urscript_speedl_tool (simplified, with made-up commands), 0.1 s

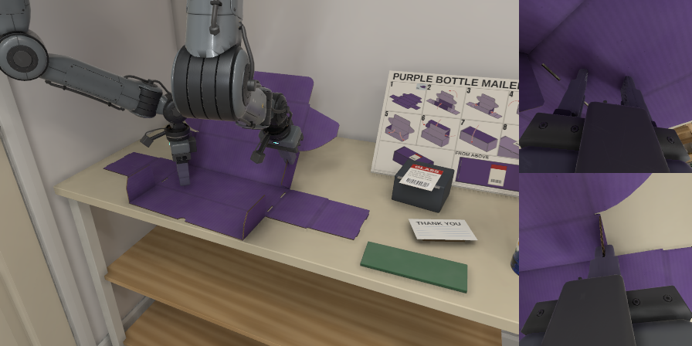R 66 468 950, 26 83 49, 88 0 -48, 2. L -239 552 1019, 0 100 0, 27 0 -96, 50. Base. Camera 567, -2 47 88, 100 3 0

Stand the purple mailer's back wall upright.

right: speedl(in_tool([-0.065, -0.008, -0.042, -0.13, 0.65, 0.11]), a=5)
right: rq_move(255)
left: speedl(in_tool([0.000, 0.000, 0.000, 0.00, 0.00, 0.00]), a=5)
left: rq_move(119)
set_base([0.000, 0.000, 0.00])
